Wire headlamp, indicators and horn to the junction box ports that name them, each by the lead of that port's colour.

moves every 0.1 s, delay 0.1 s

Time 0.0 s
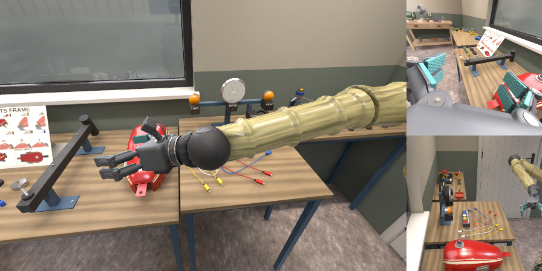C533 R451567338407527523530522593112e622534341

hold
R503500508504498500500
R507500520510496499500
R512500534516493496500e515486485
R517501545522490491500e512468477
R518500548524489489500e503449472
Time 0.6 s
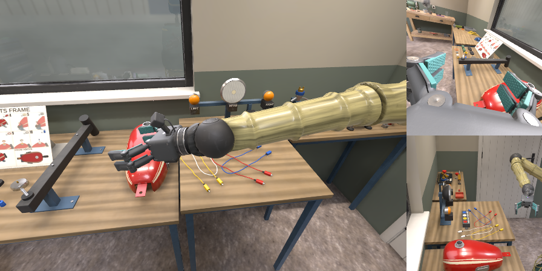C533 R455568348406527521522503597112e626532337

R516499544521490490500
R514499540519491490500
R514501542520491489487
R517504548523488487500
R520509553525486484475
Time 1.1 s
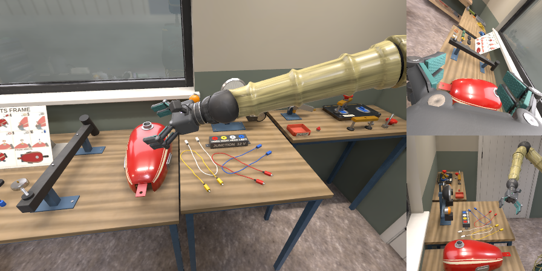C533 R464568373409538515499461592106e622505324

R520515554525485482500
R519522552523484481487
R518529551521483480500
R517533549520482480487
R517533547518481479500
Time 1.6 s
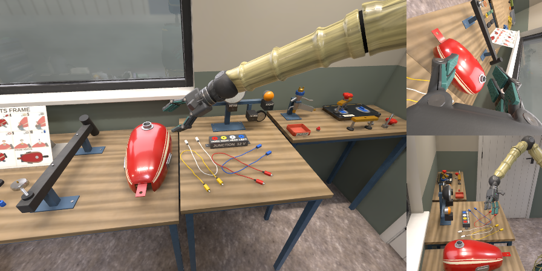C533 R475579402422562509455434560071e602490323

R517533545516480477489
R515532544514479477500
R514532543512478477492
R515532543511477477500
R515533542509476477500
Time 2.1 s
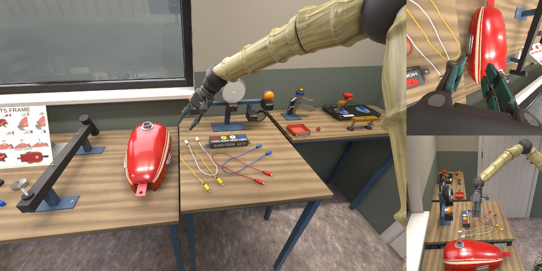C533 R486596427451587503414451515044e577492334

R514535540506476477500
R512540537504476477500
R511547533502477477500
R508549525501481480497
R502544514501488487500
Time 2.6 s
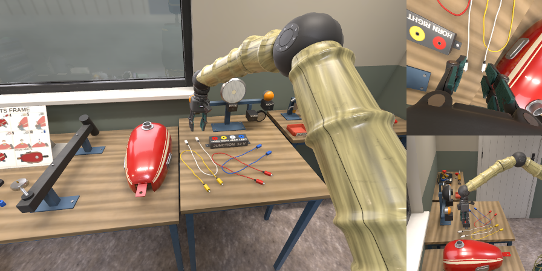C533 R495616448492600497405491470044e551511348

R499534505501494493500
R498521501
R497511501
R497505501
hold
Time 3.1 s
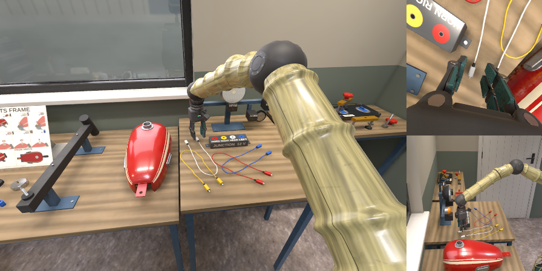C533 R495629451502600497407500462041e541522353

R499501499
hold
hold
hold
R501505499501501500497
R502511499502501501483
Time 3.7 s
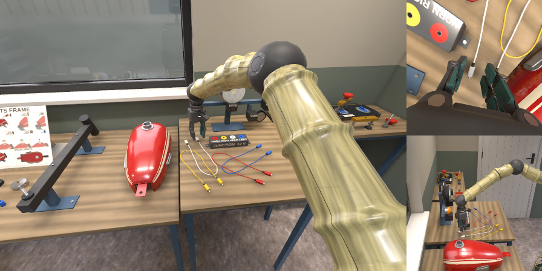C533 R494629451501600497407500463041e541522353

R502517499502501501500e506505503
R502520499
R501517499501500501500
R500511500
R500505499
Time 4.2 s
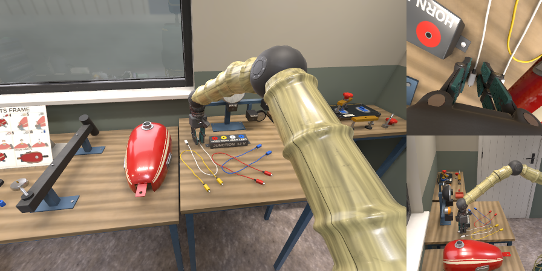C534 R495638450500600500407500464024e543525355

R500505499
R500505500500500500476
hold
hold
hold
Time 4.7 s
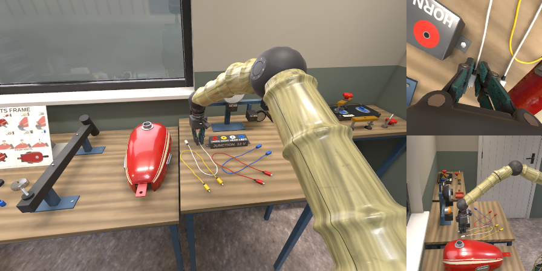C533 R495638451500600501407500464013e542525355

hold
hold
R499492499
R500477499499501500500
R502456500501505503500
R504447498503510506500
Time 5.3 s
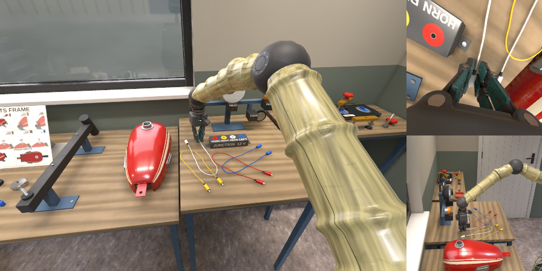C534 R495632450499600500406499465013e543522353

R508458497505518510500
R511476497507525512500
R512490497507529513500
R513496496506529512500
R513499495506529513500
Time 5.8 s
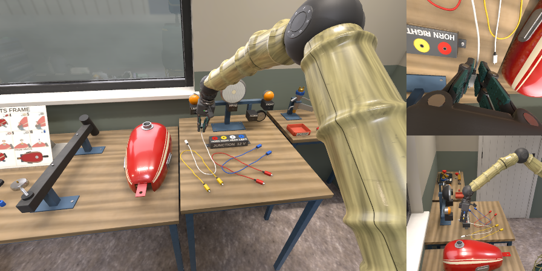C533 R500616449482597516402481505013e553504344

R514500496506529514500
R513499496505528515500
R513499496504527515500
R513499496503527517500
R513499496503526518500
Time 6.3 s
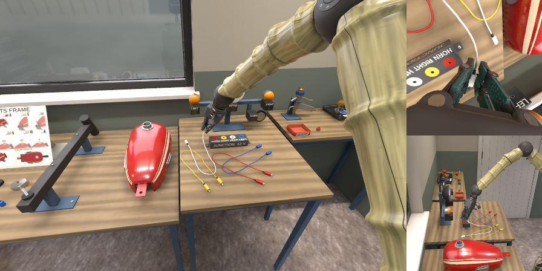C533 R508616447471588538427454550013e560493337

R513499496502525519500
R513499496502525519500
R514499496503526519500
R514499495503525519500
R514499495503524520500
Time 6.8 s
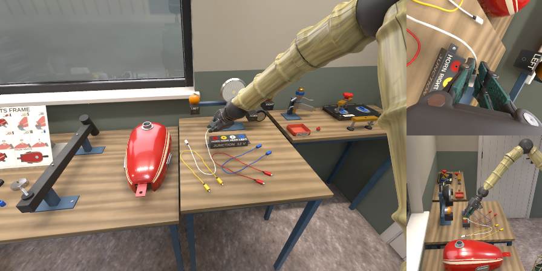C533 R515615444465573558479433572013e574491333

R514500496503524521500e546515500
R514500496503523522500e551522501
R514500495504522522500
R515499495505522522500
R515499495506522523500
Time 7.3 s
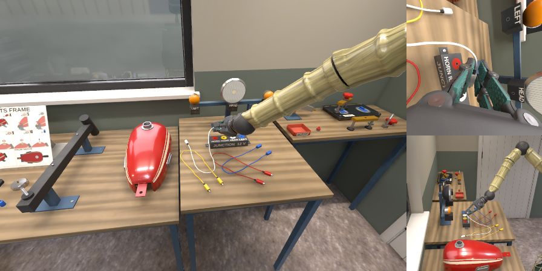C533 R523615442469555577539433563013e600500333

R515499496507521524500
R515499496508520524500e547553503
R515499496509518525500e541554502
R514499495510516526500e536557502
R514499496511515527500e532557501
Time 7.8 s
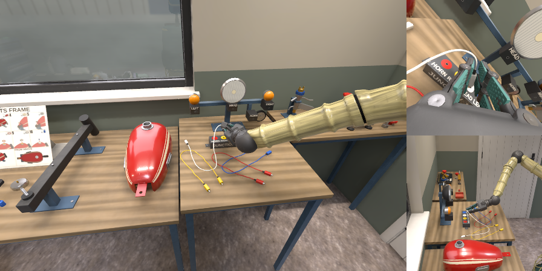C533 R532614439482533593584457532013e626526335

R514499496513513527500e525555501
R513500500515512526500
R511501505515512523500
R506504516511508515500
R501506524506504506500
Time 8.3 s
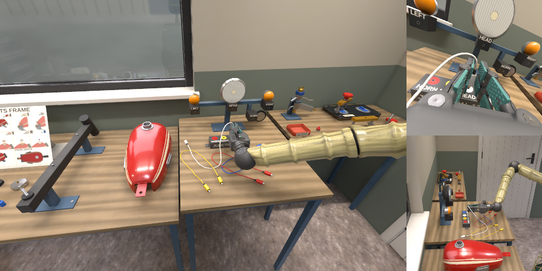C533 R539614440497505600600497503013e637554336

R498508518
R498508506
R499505500
hold
hold
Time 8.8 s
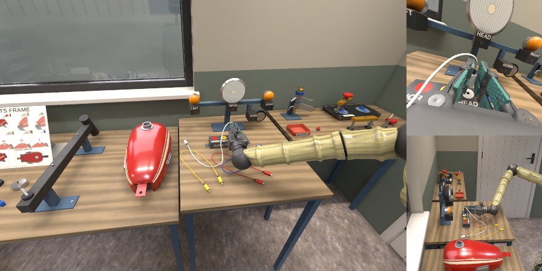C533 R540618446499501600600500501013e634560339

R499500500
hold
hold
R499501500
R500503501
R501505502
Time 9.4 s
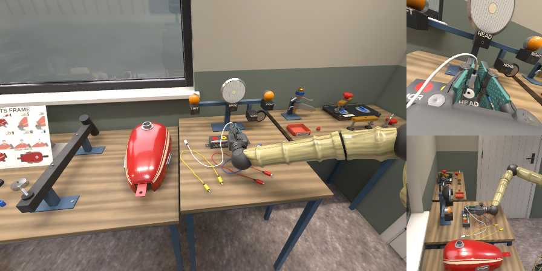C533 R540618446499501600600500501013e634560340

R501505503
R500504503
R500504501
R500505500
R500505500
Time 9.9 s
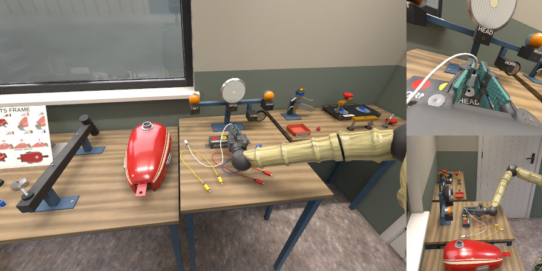C533 R540621447499501600600500501013e634562340

R499506500
R499506499
R500506499
R500508498
R500511498499500500500
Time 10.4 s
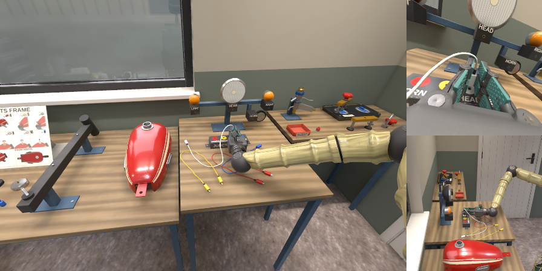C533 R540622448499500600600500501013e633563341

R500513498
R500516499
R500502501500500500500
hold
hold
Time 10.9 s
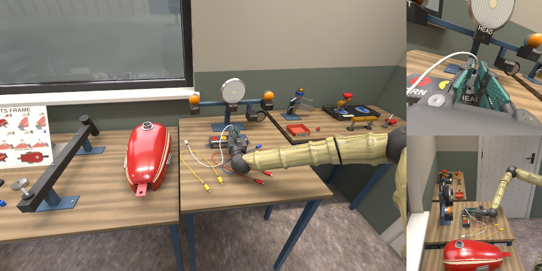C533 R540622447499497600600500501013e633565341

hold
hold
hold
hold
R499500501498500500500
R499499500496500500500
